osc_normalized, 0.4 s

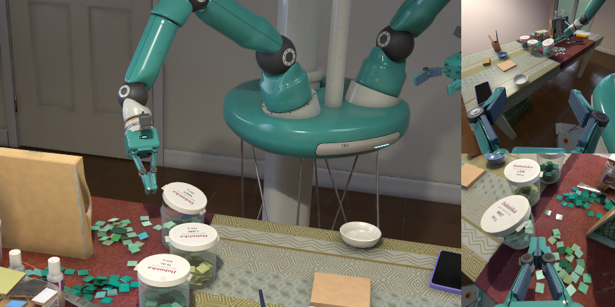R 352 -662 871, 74 -8 -67, -12 -99 0, 0. L 414 41 1046, 14 -94 -31, -99 -13 -6, 96. Camera 1796 -1174 1573, -83 41 -38, 43 90 3

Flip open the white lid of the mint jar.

[0.010, -0.015, -0.015, 0.000, 0.000, 0.000, 1.00, 0.000, 0.000, 0.000, 0.000, 0.000, 0.000, -1.00]
